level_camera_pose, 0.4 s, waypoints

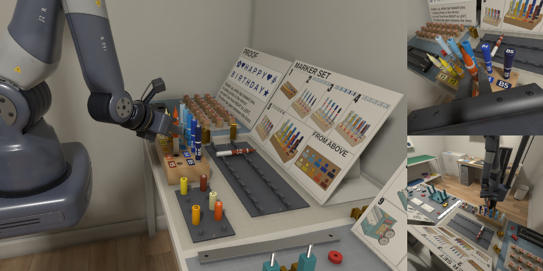R -72 312 743, 50 51 70, 81 0 -58, 14. Base. Camera 441, 1 41 91, 100 -2 0
R482578436550551570581500442014 B500500500

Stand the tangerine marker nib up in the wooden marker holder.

R482581435550551570581500442000
